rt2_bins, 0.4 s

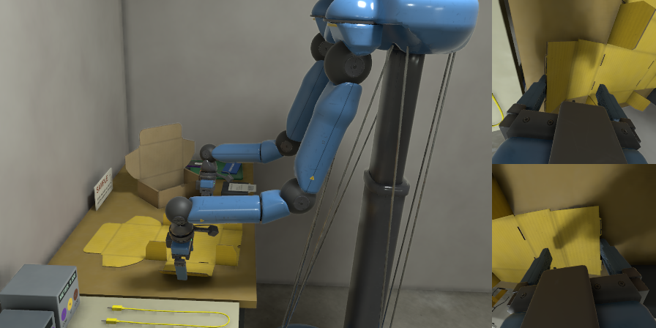R 485 -251 25, 0 23 -97, 0 -97 -23, 94. L 485 190 65, 0 -36 -93, 0 -93 36, 94. Base. Camera 263 1313 798, 4 -94 -34, -100 -6 4

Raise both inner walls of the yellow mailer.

0 128 128 128 128 128 128 1 129 111 133 143 127 128 162 128 128 128
